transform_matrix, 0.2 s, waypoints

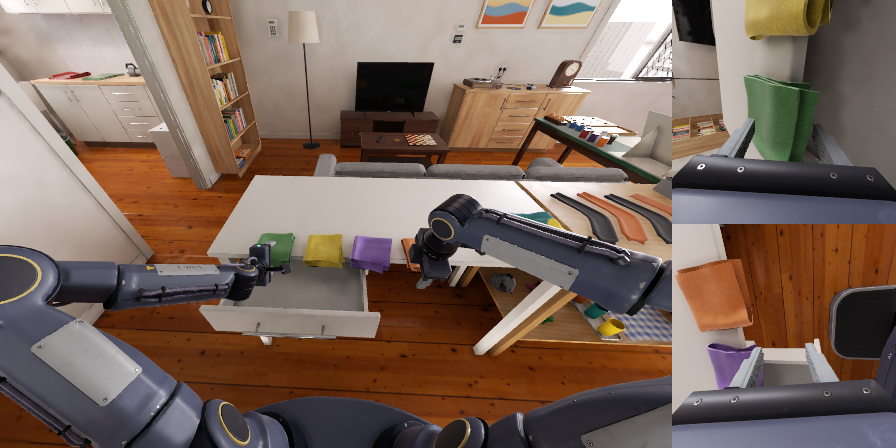R 414 -190 954, 20 0 -98, -98 0 -20, 56. L 524 241 861, 82 0 -57, -57 0 -82, 76. Base. Camera 56 5 1427, 75 4 -66, 5 -100 0
right matrix: 0.000 -0.980 0.200 0.414 -1.000 -0.001 -0.005 -0.190 0.005 -0.200 -0.980 0.954; gripper: 0.056
left matrix: 0.003 -0.573 0.820 0.524 -1.000 -0.002 0.002 0.241 0.001 -0.820 -0.573 0.861; gripper: 0.076
base: 0.000 0.000 0.000

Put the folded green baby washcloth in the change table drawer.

right matrix: 0.000 -0.980 0.199 0.414 -1.000 -0.001 -0.004 -0.190 0.004 -0.199 -0.980 0.954
left gripper: 0.055
